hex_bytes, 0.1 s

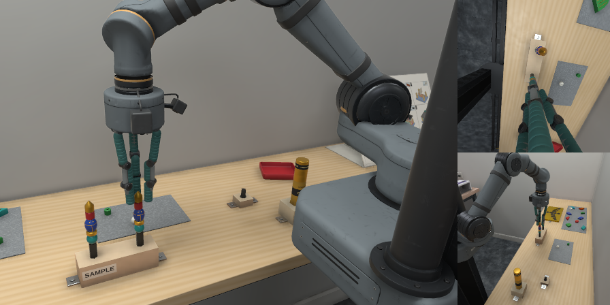R -150 371 651, 0 100 -1, -99 0 15, 23. Camera 1393, 2 39 92, 100 -6 0

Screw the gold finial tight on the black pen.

8017F78058037FE5BDD27
